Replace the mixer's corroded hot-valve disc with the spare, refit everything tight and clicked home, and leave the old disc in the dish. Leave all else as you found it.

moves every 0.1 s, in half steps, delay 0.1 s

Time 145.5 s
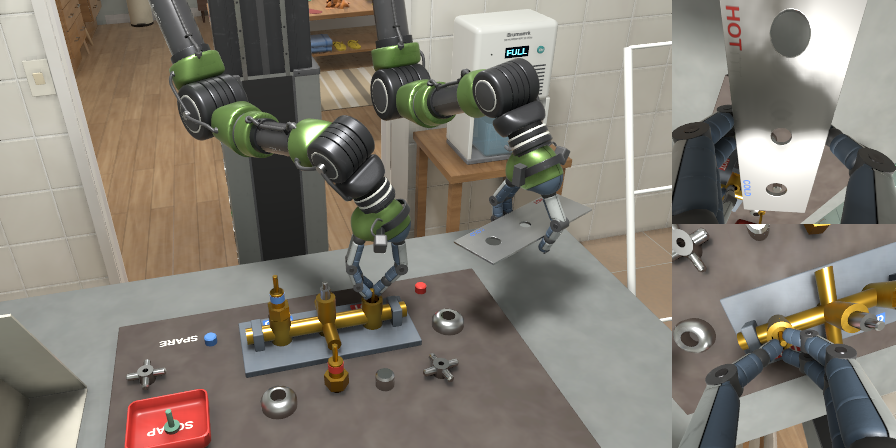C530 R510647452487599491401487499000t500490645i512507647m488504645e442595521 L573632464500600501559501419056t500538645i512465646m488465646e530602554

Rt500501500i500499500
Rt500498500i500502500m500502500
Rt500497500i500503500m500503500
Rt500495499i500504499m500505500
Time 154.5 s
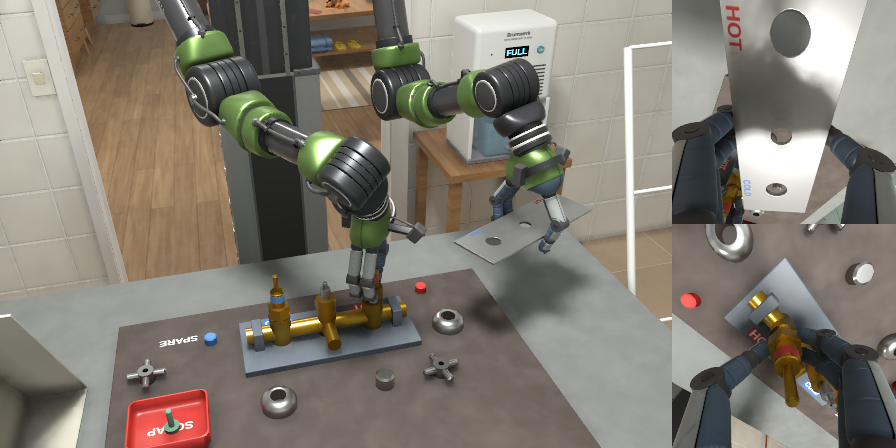C530 R510647451498600495462495408025t500479645i512522646m488520646e451582506 L573632464500600501559501419056t500538645i512465646m488465646e530602554

hold
hold
R498498500500540500500t500511496i500489497m500493498
R498496498500578500500t500513496i500488497m500492498
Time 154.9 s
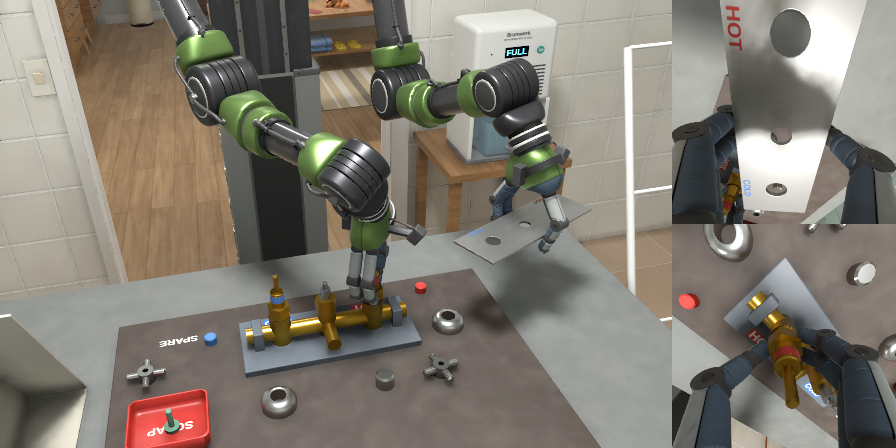C530 R510647451498600495462494408024t500479644i512522646m488520646e451582506 L573632464500600501559501419056t500538645i512465646m488465646e530602554

R498494498498606500500i500488496
R498494498498614498500
R498496498498618498500t500514495
R498496498498618498500
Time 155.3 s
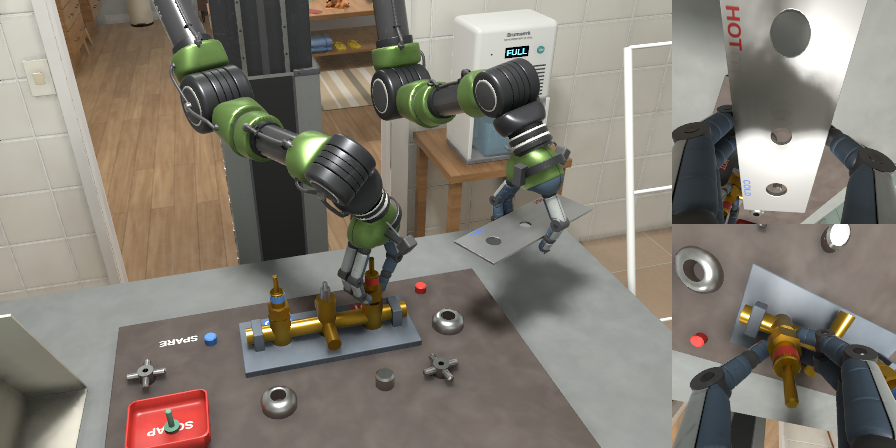C530 R510647451495600496426493433024t500479645i512521646m488519646e446588511 L573632464500600501559501419056t500538645i512465646m488465646e530603554

R496496498498618498500
R496496498498618498500
R496496498498618498500
R494496498498612498500t500511496i500492497m500495498
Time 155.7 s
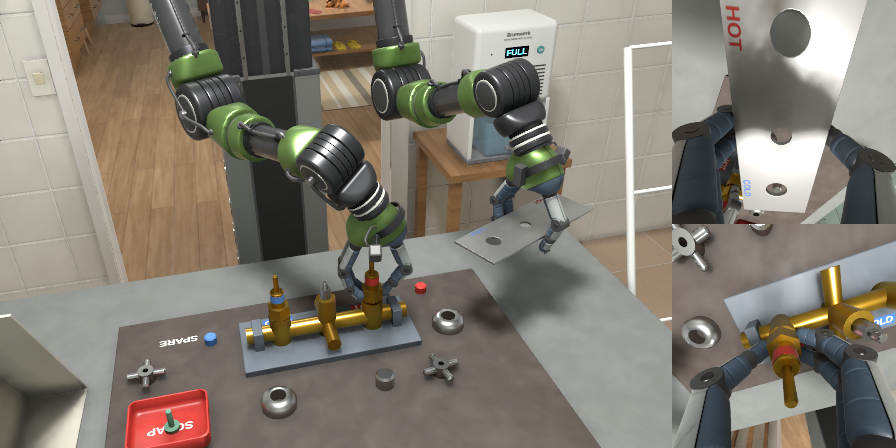C530 R510647451494600500400494498024t500479645i512520646m488519646e441594519 L573632464500600501559501419056t500538645i512465646m488465646e530602554

R494496498496584498500t500504499i500497499m500498499
R494496498496552498500t500499500i500501500m500501500
Rt500498500i500502500m500502500
R494498500498502500500t500497500i500503500m500503500
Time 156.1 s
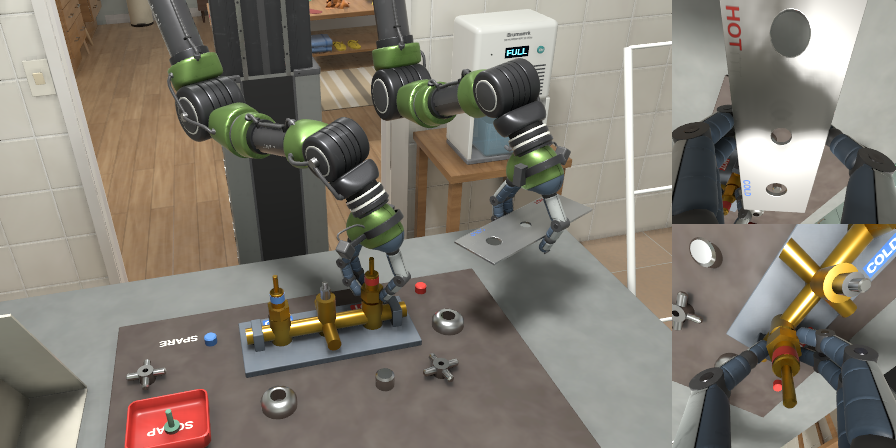C530 R510647451496600503418495558026t500477645i512521646m488520646e440596524 L573632464500600501559501419056t500538645i512465646m488465646e530602554

R496498500500458502500t500496500i500505500m500504500
R496498502500412502500t500494500i500506500m500508500
R498498502500382502500t500494500
R500498504500370500500t500497500i500503500
